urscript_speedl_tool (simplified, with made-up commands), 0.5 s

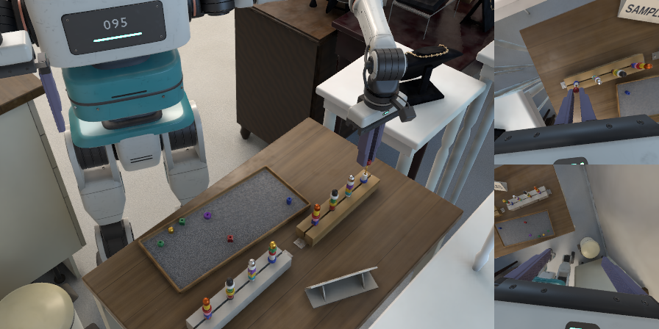R -378 582 644, 0 100 0, -95 0 -30, 128. L 275 862 861, 0 100 0, -82 0 -57, 14. Camera 966, 0 72 70, 100 0 0

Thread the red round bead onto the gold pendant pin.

right: speedl(in_tool([0.000, 0.000, 0.000, 0.00, 0.00, 0.00]), a=5)
right: rq_move(0)
left: speedl(in_tool([-0.001, 0.001, 0.037, 0.00, 0.00, 0.00]), a=5)
left: rq_move(237)
